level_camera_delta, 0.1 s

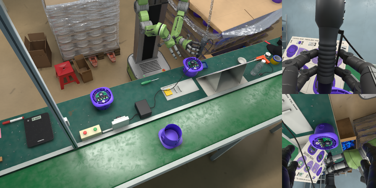R 353 1145 1153, 59 80 9, -15 0 99, 126, tips 18 -74 147, 18 74 147, -18 74 147, -18 -74 147. L 551 1172 1187, 69 -16 -71, -72 -5 -69, 36, tips 19 25 151, 18 -27 149, -18 -28 146, -18 16 146. Base. Camera 1400, 6 84 54, 100 -8 0

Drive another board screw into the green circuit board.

R500500500t500500500i500500500m500500500r500500500 L501501501499500501485t500478494i500517496m500550472r500454467 B500500500
